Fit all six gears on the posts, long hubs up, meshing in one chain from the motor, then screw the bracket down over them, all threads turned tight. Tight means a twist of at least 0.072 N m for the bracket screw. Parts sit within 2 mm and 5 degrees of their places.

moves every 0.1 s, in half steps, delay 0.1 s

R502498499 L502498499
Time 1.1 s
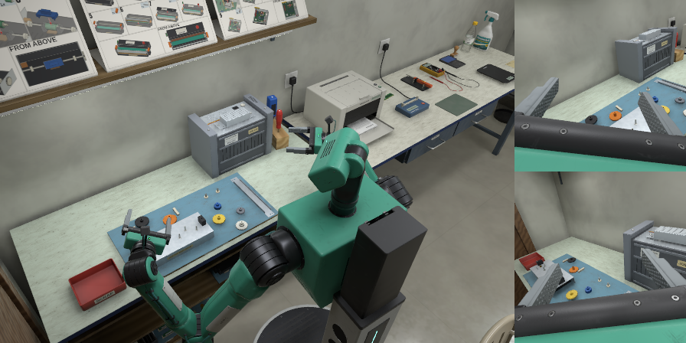C542 R536736564401507514514496599110e642809549 L422738464491508599593538505110e459821410

R502496499 L502496499
R502490499e500492500 L502490499e500492500
R501482497e501484497 L501482497e503482501
R503472497e501474497 L503472497e503474501
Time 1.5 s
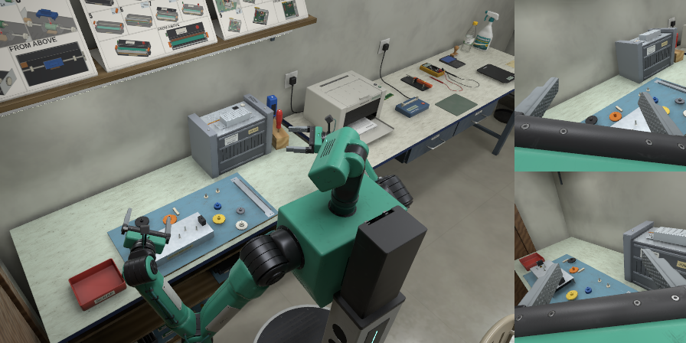C542 R535735564401507514514496599110e641809549 L422737464491508599593538505110e458820410

R503466497e501468497 L504466498e503466501
R502458499e500460500 L502458499e500460500
R502450499e498454505 L502450499e496454500
R502444499e494450511 L502442499e488450498
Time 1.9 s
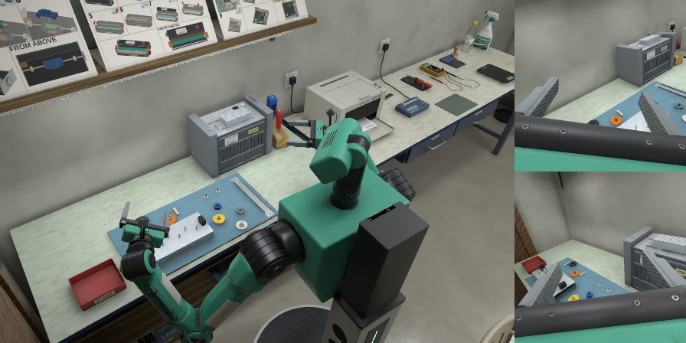C542 R535727564401507514514496599110e642802549 L422729464491508599593538505110e458813410

R502450499e496454506 L502448499e493454499
R502454499e499456503 L501454497e497456499
R504456498e500458500 L503456497e500458500
R503458497e501460497 L504458498e503460501
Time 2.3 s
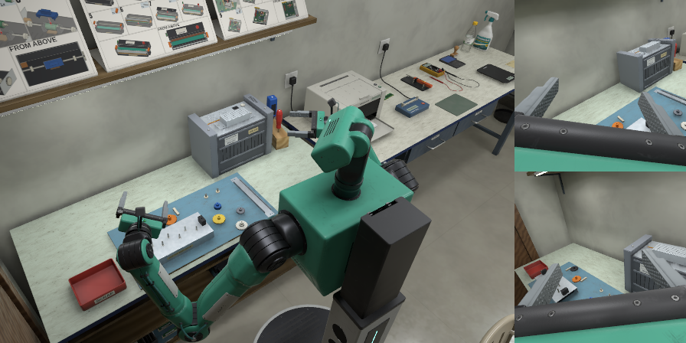C542 R535716564401507514514496599110e641791551 L422719464491508599593537505110e457803410

R501458497e499460498 L502458499e503460501
R502456499e498458501 L502456499e501458502
R502456499e499460498 L501456497e501458502
R504456498e499458498 L504456498e501458502
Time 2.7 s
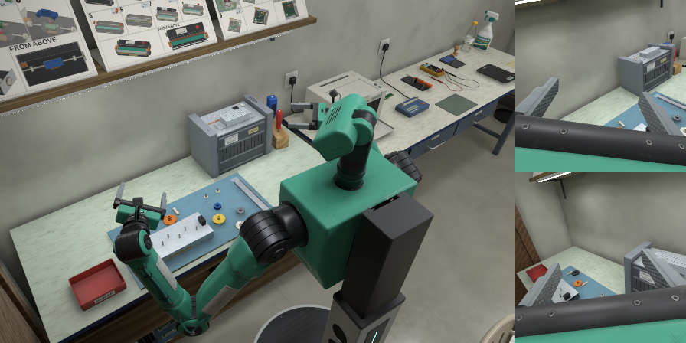C542 R535707564401507514514496599110e641782551 L422710464491508599593538505110e457794410

R504454498e499456503 L504454498e498456501
R502456499e501458502 L502454499e498458501
R502458499e499460498 L501458497e500460500
R501460497e501462497 L501460497e503462501
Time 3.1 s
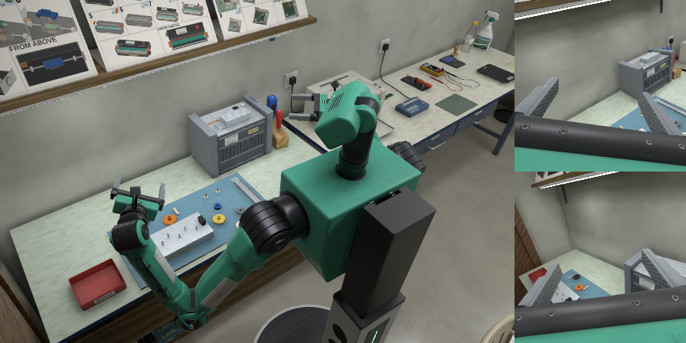C542 R535698564401507514514496599110e641773551 L422700464491508599593538505110e457785410

R503458497e500460500 L504456498e500460500
R504458498e500460500 L504458498e500460500
R502460499e499460498 L502460499e503462501
R502458499e499460498 L502458499e503460501
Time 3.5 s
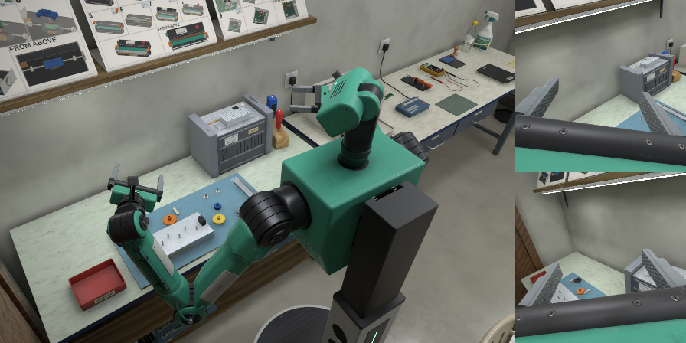C542 R536689564401507514514496599110e641762550 L422691464491508599593538505110e457774410

R502456499e499458498 L502456499e501458502
R503454497e500456500 L503454497e498456501
R503456497e500458500 L503456497e501458502
R502456499e500458500 L504456498e501458502
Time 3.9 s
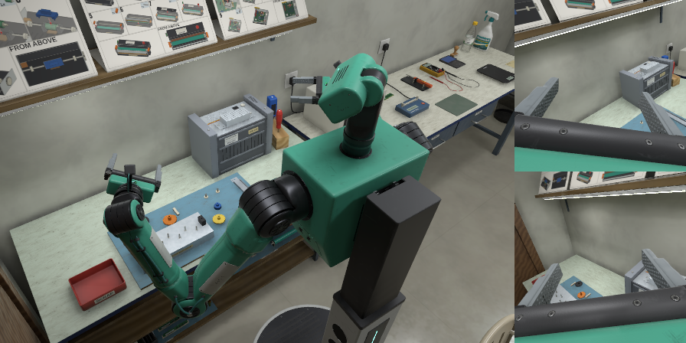C542 R536680564401507514514496599110e641755550 L422683464491508599593537505110e457767410

R502456499e500458500 L502456499e500458500
R504456498e500458500 L502456499e500458500
R503458497e499460498 L501456497e500458500
R501460497e501460497 L503458497e503460501
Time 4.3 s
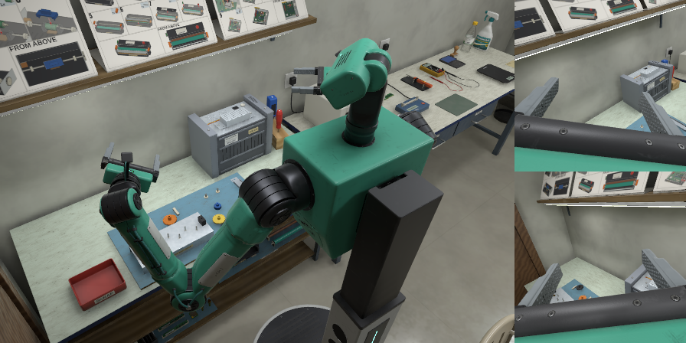C542 R536671564401507514514496599110e641746550 L422674464491508599593537505110e457758410

R502464499e502462495 L504464498e508464503
R504470498e504470490 L504472498e512470503
R504480498e501480493 L502480499e507480501
R502488499e499490498 L502488499e501490502
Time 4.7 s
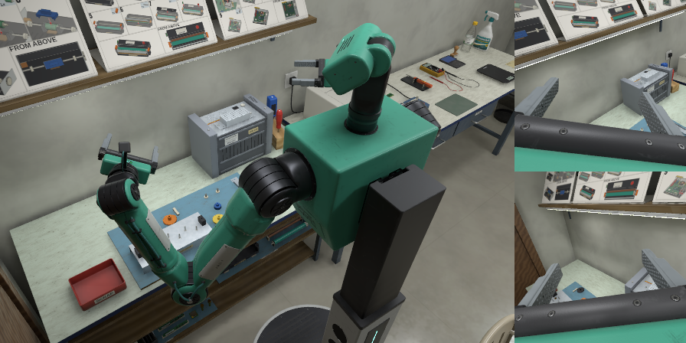C542 R536664564401507514514496599110e642737549 L422666464491508599593538505110e459749410

R502496499
hold
hold
hold
B500500501
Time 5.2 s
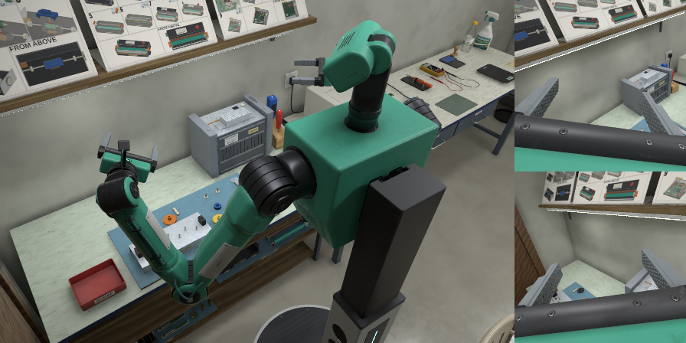C542 R535664564401507514514496599110e642737549 L422666464491508599593537505110e459749410

B502500510
B504500524
B506499540
B509499553
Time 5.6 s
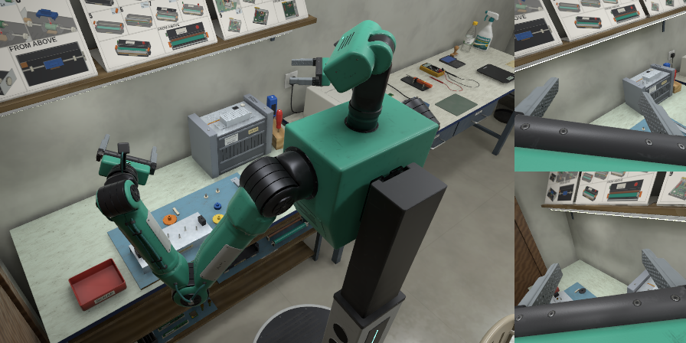C542 R531664563401507511510496599110e638737552 L421666460488508599592538508110e459749407

B511499563
B511499569
B511499571
B511499568
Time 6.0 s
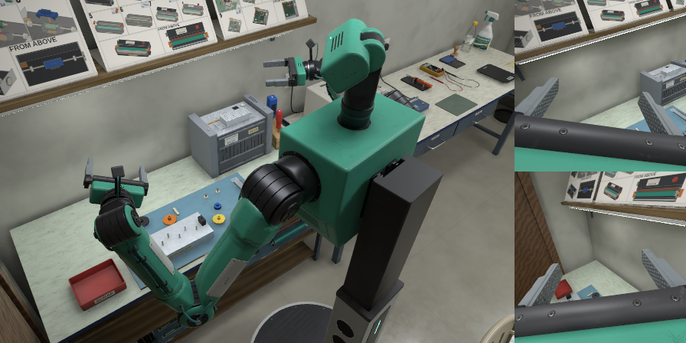C542 R507664558400507493493496600110e614737565 L417666436470508595589537525110e464749391

B510499561
B508500550
B506500536
B503500520
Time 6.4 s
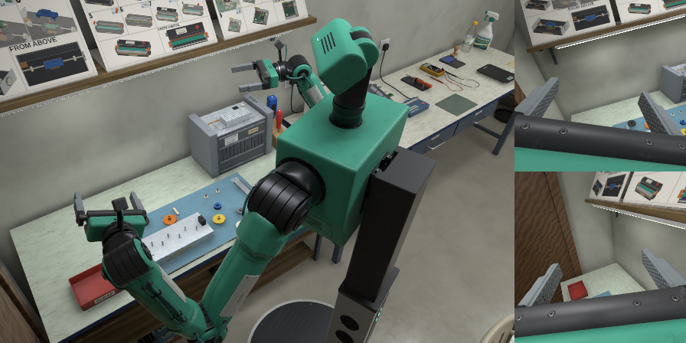C542 R483664546404507474473496596110e585737575 L418666410453508588583537541110e474749374

B502499511
B502498515
B504497530
B507496545
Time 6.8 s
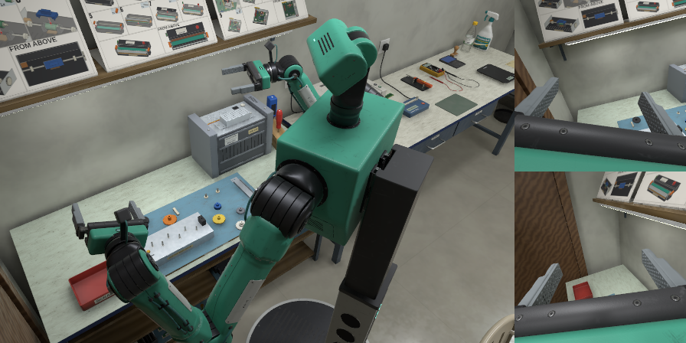C542 R478664543405507469468496595110e577737577 L420666403448508585581538546110e477749370

B509495557
B510495565
B510495569
B510495569
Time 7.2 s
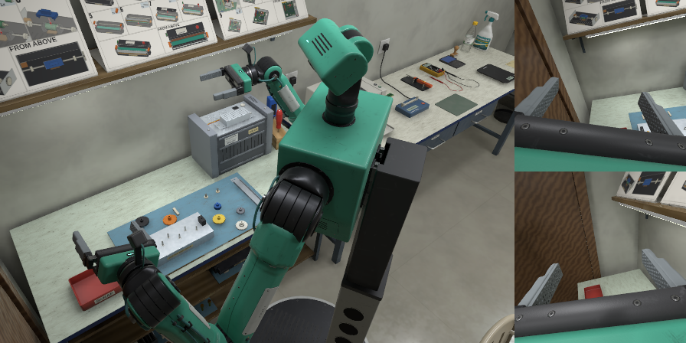C542 R462664532411507455455496589110e558737580 L425666385436508576573537557110e487749362

B509495564
B508495554
B506496541
B504498525
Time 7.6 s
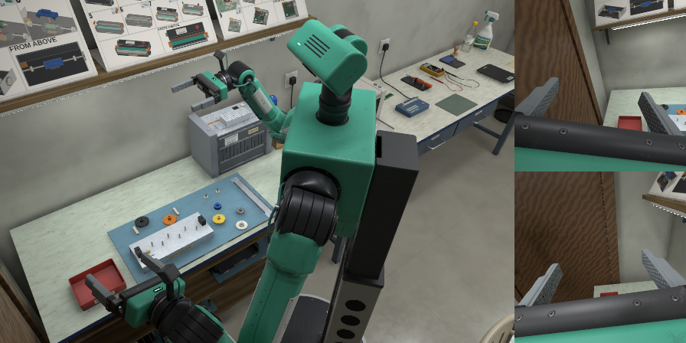C542 R444664513422507438438496578110e527737580 L438666362422508562560537571110e504749351

hold
L504498500
hold
hold
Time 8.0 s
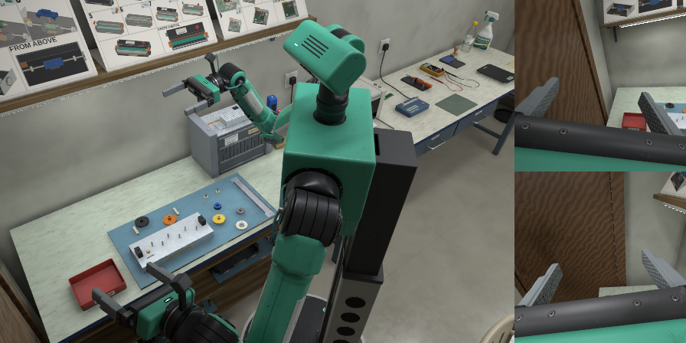C542 R442664510424507436435496576110e524737579 L441666359420508560558538573110e505749350

hold
hold
E488509
E466528
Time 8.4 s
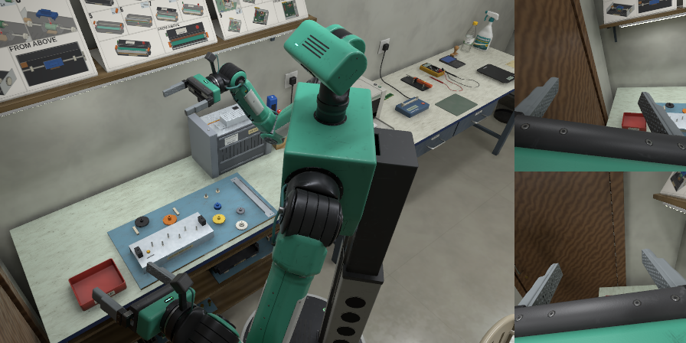C542 R442664510424507436435496576110e524737579 L441666359420508560558538572110e505749350

E444546
E437551
E453538
hold
